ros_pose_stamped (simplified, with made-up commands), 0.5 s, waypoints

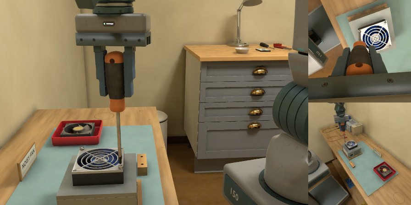R 429 -47 277, 0 1 -100, 90 -44 -1, 32. Camera 504 438 408, -27 -91 -30, -96 28 0
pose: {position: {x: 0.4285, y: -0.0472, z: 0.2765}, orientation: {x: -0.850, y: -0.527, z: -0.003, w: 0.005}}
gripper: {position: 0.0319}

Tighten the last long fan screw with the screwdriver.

pose: {position: {x: 0.4268, y: -0.0472, z: 0.2761}, orientation: {x: -0.423, y: -0.906, z: -0.004, w: 0.007}}
gripper: {position: 0.0225}
